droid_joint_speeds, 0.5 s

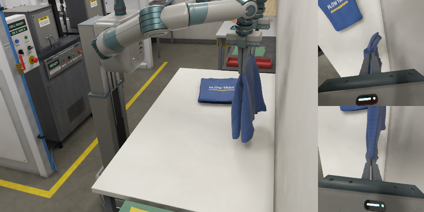R joints 119 32 -116 69 -60 86 -51, 723 -262 1208, 1 11 -99, 99 -12 0, 4. L joints 105 -3 -88 39 -76 99 -53, 746 -48 1208, -2 -10 -99, 99 -12 -1, 7. Torso joints 772. Base. Camera 795 -1426 1687, -32 81 -49, 94 33 -7

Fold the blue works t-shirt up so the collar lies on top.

[-0.08, 0.13, -0.12, 0.38, -0.08, -0.30, 0.13, 1.00, -0.17, 0.24, -0.06, 0.64, -0.07, -0.24, 0.38, 0.95, 0.000, 0.000, 0.000, 0.000]
